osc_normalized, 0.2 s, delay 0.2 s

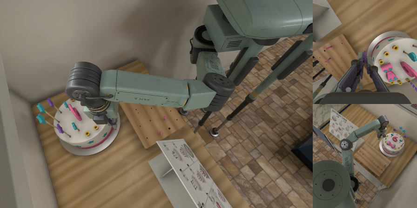R 671 306 1054, -1 -1 -100, 99 -13 -1, 7. Base. Camera 553 539 1591, -9 -46 -88, -99 16 1

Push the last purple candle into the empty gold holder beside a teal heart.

[0.199, 0.001, 0.027, 0.000, 0.000, 0.000, 1.00, 0.000, 0.000, 0.000]
